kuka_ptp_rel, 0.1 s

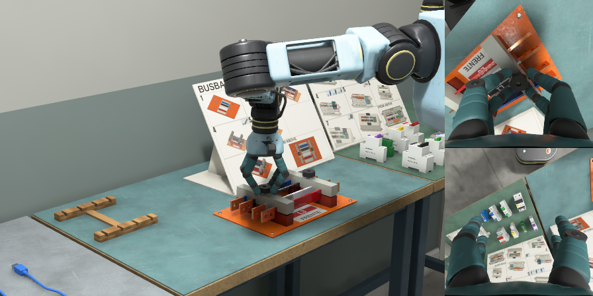R joints 95 39 -82 87 94 -102 -41, 519 -178 1139, 0 0 -100, 0 100 0, 112, tips 19 -66 131, 19 66 131, -19 66 131, -19 -66 131. L joints 16 89 -40 123 -104 70 112, 347 367 927, 0 0 -100, 23 97 0, 21, tips 19 19 131, 19 -19 131, -19 -18 131, -19 19 131. Torso joints 784. Base. Camera -1103 994 1511, 90 -32 -30, -34 -94 0

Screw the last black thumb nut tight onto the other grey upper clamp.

L: PTP_REL {A1 -0.09, A2 -0.24, A3 0.16, A4 -0.18, A5 0.06, A6 0.34, A7 8.48}
L: GRIP(21.8)
